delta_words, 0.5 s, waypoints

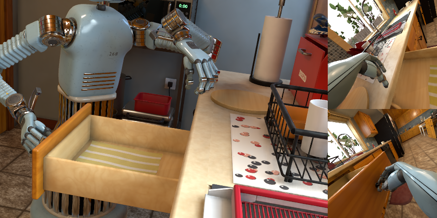R -288 534 1123, 93 37 2, 2 -1 -100, 8, tips 17 78 126, 24 103 127, 7 103 127, -11 96 122, -28 99 106. L 132 314 1172, 0 100 0, -59 0 81, 36, tips 16 -64 127, 25 -116 127, 6 -115 127, -11 -117 122, -28 -119 106. Camera 1302, 4 32 95, 99 -11 0

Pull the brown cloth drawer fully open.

R left 12 down 1 tipaway 0 close 8t501518492i498484496m499492497r501500500l500500500 L right 0 tipaway 0 close 1t500501500i500500500m500500500r500500500l500500500
